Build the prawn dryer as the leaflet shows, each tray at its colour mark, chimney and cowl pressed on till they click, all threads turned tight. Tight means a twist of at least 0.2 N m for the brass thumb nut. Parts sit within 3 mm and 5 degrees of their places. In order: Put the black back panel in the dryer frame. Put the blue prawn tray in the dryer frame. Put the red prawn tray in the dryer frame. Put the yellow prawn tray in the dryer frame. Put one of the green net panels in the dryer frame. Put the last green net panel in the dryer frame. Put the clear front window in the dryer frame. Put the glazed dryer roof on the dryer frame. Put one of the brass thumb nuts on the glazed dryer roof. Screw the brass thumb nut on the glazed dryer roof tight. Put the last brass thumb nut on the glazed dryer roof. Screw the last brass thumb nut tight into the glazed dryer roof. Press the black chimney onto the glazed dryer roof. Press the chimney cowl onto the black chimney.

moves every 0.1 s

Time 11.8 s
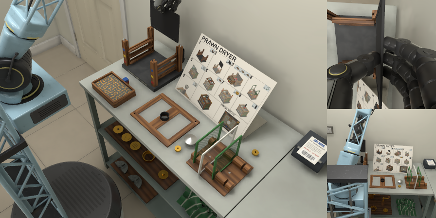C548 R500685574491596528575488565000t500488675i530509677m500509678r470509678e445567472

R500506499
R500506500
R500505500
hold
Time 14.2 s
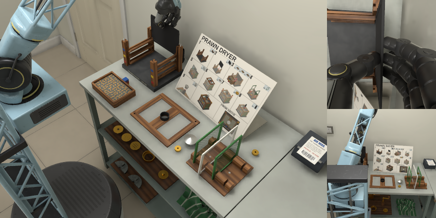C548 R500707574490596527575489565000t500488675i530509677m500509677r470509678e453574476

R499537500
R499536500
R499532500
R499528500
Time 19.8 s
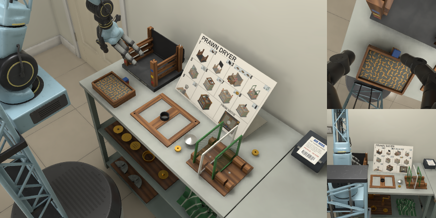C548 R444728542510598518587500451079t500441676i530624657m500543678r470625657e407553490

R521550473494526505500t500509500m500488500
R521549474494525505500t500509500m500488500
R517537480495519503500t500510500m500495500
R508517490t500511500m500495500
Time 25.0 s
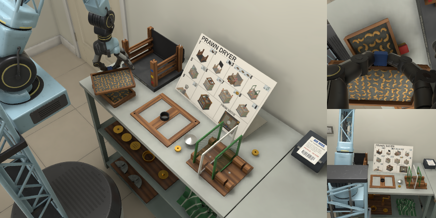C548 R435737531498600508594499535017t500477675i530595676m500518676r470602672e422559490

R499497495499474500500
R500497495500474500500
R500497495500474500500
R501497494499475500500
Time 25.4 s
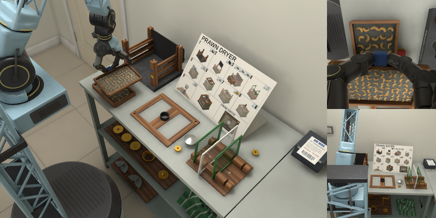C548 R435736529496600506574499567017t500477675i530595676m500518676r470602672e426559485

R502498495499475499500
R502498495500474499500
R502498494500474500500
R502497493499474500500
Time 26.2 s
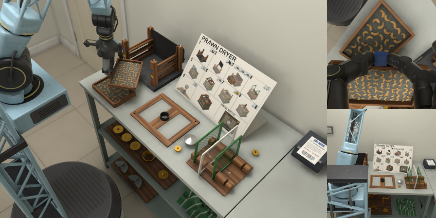C548 R437734524496600502508498600017t500477675i530595676m500518676r470602672e433560476

R502497494499474499500e509502488
R502497495499474499500
R503498493500474499500
R501498494500474499500
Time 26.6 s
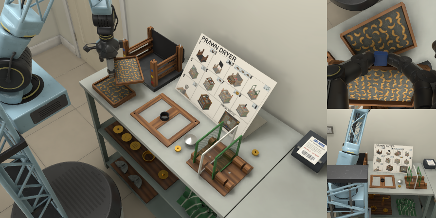C548 R438734522497600500470499595017t500477675i530595676m500518676r470602672e436561471

R501498495500474499500
R502498494499474499500
R502498494499475500500
R501498495500480500500
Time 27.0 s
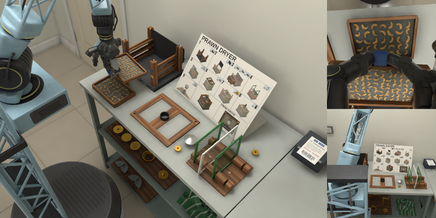C548 R438733519498600498437500578017t500477675i530595676m500518676r470602672e439561467

R501498498500489499500
hold
hold
hold
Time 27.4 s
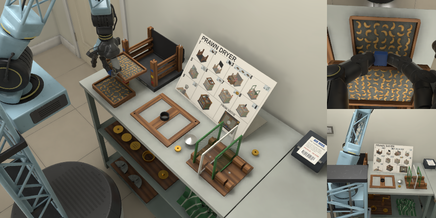C548 R438733519499600498433501574017t500477675i530595676m500518676r470602672e439561466

R505499504502499499500
R510499510504499498500
R516500515503499498500
R521502518e515510500
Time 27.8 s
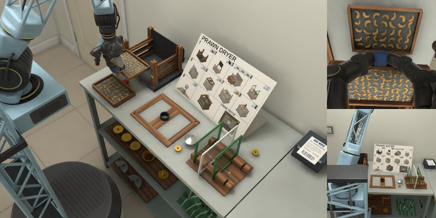C548 R442732523501600501432500573017t500477675i530595676m500518676r470602672e439562467

R525503522
R528503524501500500500t500523490i500499500m500469485r500492504
R526502524501499500500t500518493m500477490
R523502522501496499500t500512496m500485494r500494503
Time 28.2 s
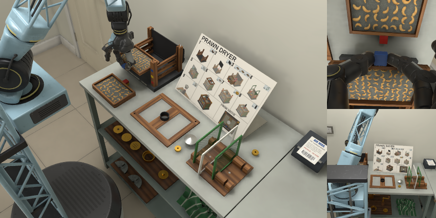C548 R454734533500600501431499572018t500477675i530594676m500518677r470602673e448568467

R518501517503493497500t500504499i500501500m500494498r500498501
R513500512506490495500t500500499m500499500r500501500
R508500508508487493500t500500499m500500499r500501500
R506500506509485492500t500500499m500500499
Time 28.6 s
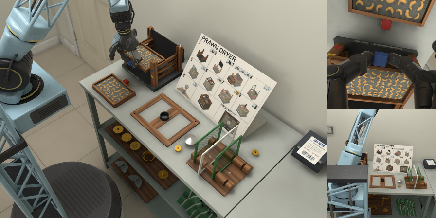C548 R459734538506599510421499561022t500475675i530595676m500520677r470603673e449569468

R505500504509485492500t500500499m500500499
R504500503509485494500t500499500m500501500
R506500503509484495500t500495500i500507497m500507500r500505497
R508501504509483496500t500493501i500517491m500510501r500513491e493496503
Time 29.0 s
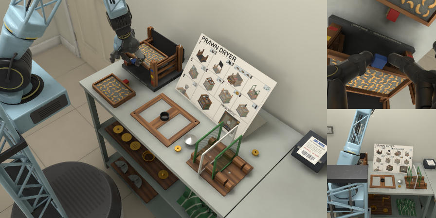C548 R462734540511596524409500541028t500472675i530598675m500523677r470605672e443565471

R510501505508484497500t500492501i500520488r500515490e502501497
R512501507507485497500t500493501i500520486m500504501r500515489e512506489
R516500509506487497500t500496501i500513490r500511492e508505498
R516500510505490498500t500499500i500510492r500507494e498501512
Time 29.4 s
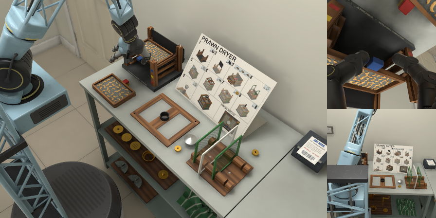C548 R467735543508593535402500522041t500466676i530620661m500530678r470622659e446567469

R510499508503494499500t500501500
Rr500501499
hold
Rt500501500i500501499r500503497
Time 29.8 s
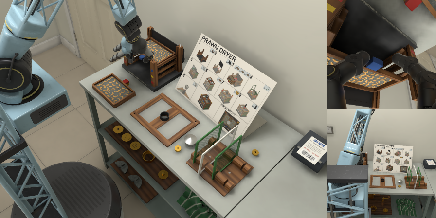C548 R469735545507593537402500518040t500466676i530624658m500530678r470622660e445567472

Rt500502500r500504496
hold
R501500501r500503497
R502500503e491497515
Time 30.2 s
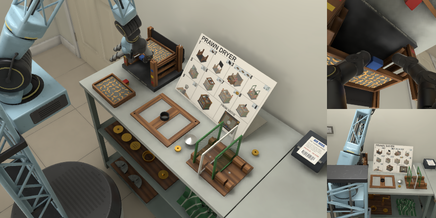C548 R469735545507593537402500519038t500468676i530625657m500530678r470620661e445567471

R504501503
R504500505r500503497
R500500500
Rr500503497
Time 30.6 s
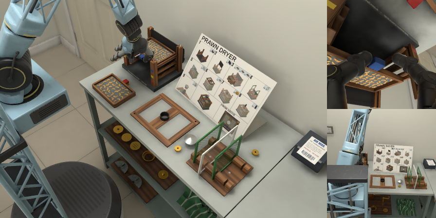C548 R469735545508593537402500519036t500470676i530625657m500530678r470619662e442566476

Rt500496501r500503497
Rr500506495
Rr500507494
R500500500
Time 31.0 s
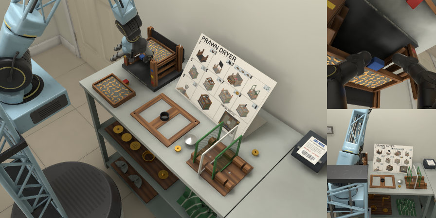C548 R469735545508593537402500519037t500469676i530625657m500530678r470621660e442566476

R499500499
R495499495500501501500
R490496489500502501500t500499500
R487495486500502501500e489491496
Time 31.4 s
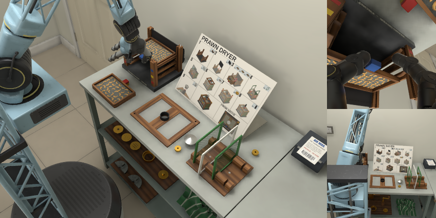C548 R467734543507593537402499520039t500468676i530625657m500530678r470625657e442565474

R486495485500502501500t500501500e483489502
R487495487500503501500e485490501
R491494491500505502500e496494488
R496493495500507502500e505498478
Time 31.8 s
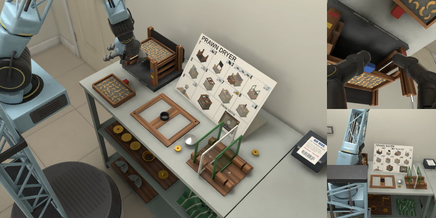C548 R462731538508593537404498526038t500468676i530625657m500530678r470625657e436561472

R498494497500507503500
R497492498500508503500e515503467
R498491498500508503500e512503470
R499490498500509503500e509502472
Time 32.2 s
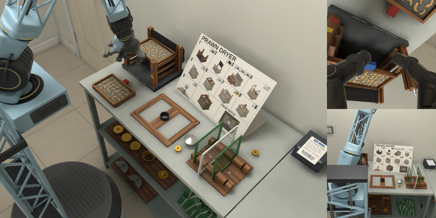C548 R462728537508593536407494537038t500469676i530625657m500529678r470625657e440561462

R499491498500509503500e504501478
R498490498500509504500e500498484
R497485499500515506500e497496479
R498478498500521508500e493494474
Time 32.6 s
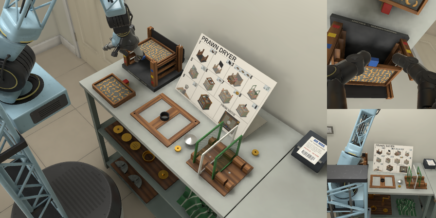C548 R461722536508594534416488553038t500469676i530625657m500529678r470625657e440560453

R498475497500526509500e489493475
R497474498500529510500e485490480
R494478499500531511500e481488490
R491484499501531511500e479488500
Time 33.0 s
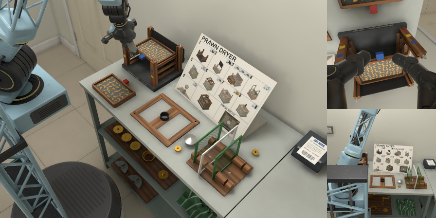C548 R459713535508595531443479580038t500469676i530625657m500529678r470625657e433556446

R489489500501531510500e478488508
R488493499500531510500
R488496499500531509500
R490498498500531509500
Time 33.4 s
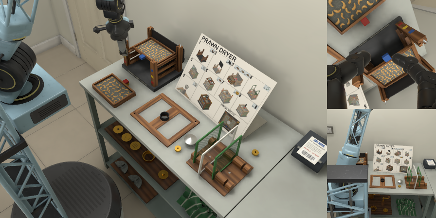C548 R454710535508596528493473596038t500469676i530625657m500529678r470625657e424551451

R491500497500532508500
R492502496500532508500
R494503496500532507500
R496505495501532507500
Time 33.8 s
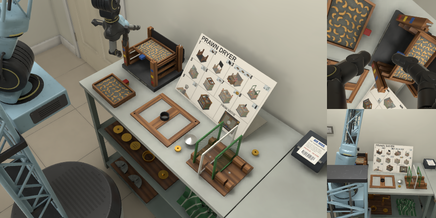C548 R452711533510597524541474588038t500469676i530625657m500529678r470625657e416548457

R497506494501532506500
R498508493500532506500
R499508494500532505500
R499508494500532505500
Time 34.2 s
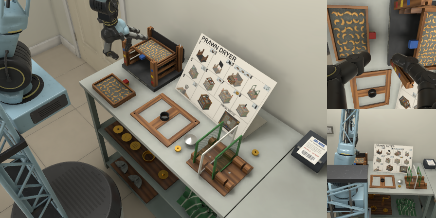C548 R451714531512597520578478559038t500469676i530625657m500529678r470625657e412548465

R499508493500532505500
R499508493500532506500
R499509494500532506500
R500509494500532505500
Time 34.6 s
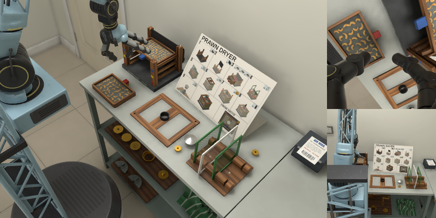C548 R451718528511598516598486517038t500469676i530625657m500529678r470625657e410548471

R499510494500532505500
R499512495501533505500
R500515496501533505500
R500517498500532505500
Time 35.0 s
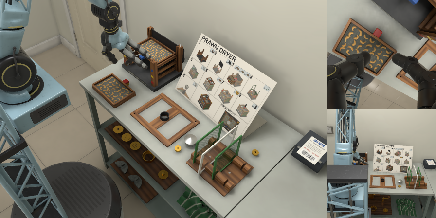C548 R451723526510599512595494470038t500469676i530625657m500529678r470625657e410550479

R500525502500531505500
R501536508500530504500
R502546513500526503500
R503551517500521502500
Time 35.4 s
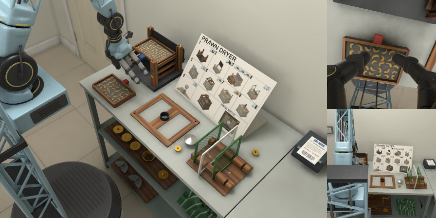C548 R451739529508599508575500434038t500469676i530625657m500529678r470625657e417559495

R502546515500516501500
R501527509500509500500
hold
hold
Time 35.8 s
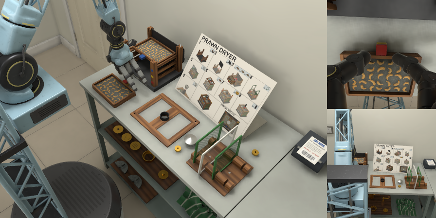C548 R451749533508599507567500426038t500469676i530625657m500529678r470625657e424568507

R500499500
R501505501
R501518501
R501528501
